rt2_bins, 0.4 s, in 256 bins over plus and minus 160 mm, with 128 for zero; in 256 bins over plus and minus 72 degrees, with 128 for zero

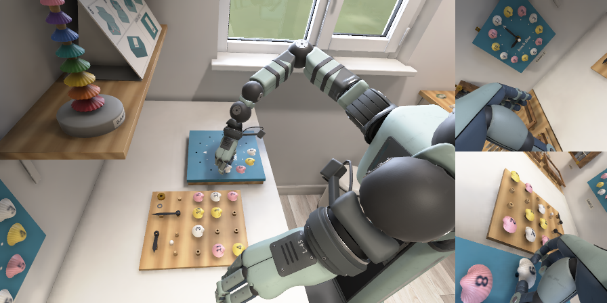R 466 -273 51, 0 0 -100, 64 77 0, 17, tips 13 18 91, 14 59 92, 5 37 56, -8 35 51. L 527 193 335, 0 0 -100, -100 0 0, 81, tips 13 10 103, 18 -89 104, 3 -89 105, -11 -90 102. Base. Camera 615 303 672, -19 -72 -67, -98 19 7

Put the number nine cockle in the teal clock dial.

0 128 129 122 128 128 129 246 128 128 128 128 128 128 128 128 128 128 128 128 128 128 128 128 128 128 0 128 128 128 128 128 128 128 128 128 128 128 128 128 128 128
